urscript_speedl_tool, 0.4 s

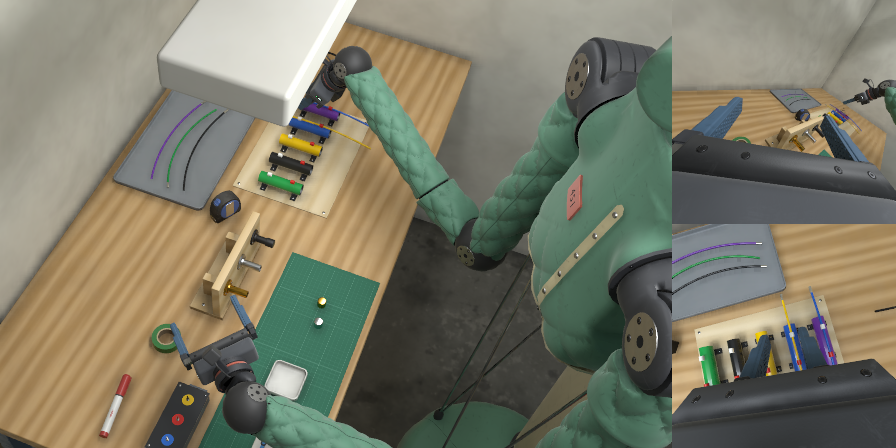R 53 1454 1435, -48 83 28, 40 -8 91, 40. L -124 1343 744, -44 11 89, 88 -15 45, 110. Base. Camera 1597, 7 81 58, 100 -9 0

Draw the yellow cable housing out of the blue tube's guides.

speedl(in_tool([-0.004, 0.036, 0.092, 0.20, -0.49, -0.03]), a=5) # right
rq_move(163) # right
speedl(in_tool([-0.001, -0.001, 0.001, 0.00, 0.00, 0.00]), a=5) # left
rq_move(0) # left
set_base([0.000, 0.000, 0.000])
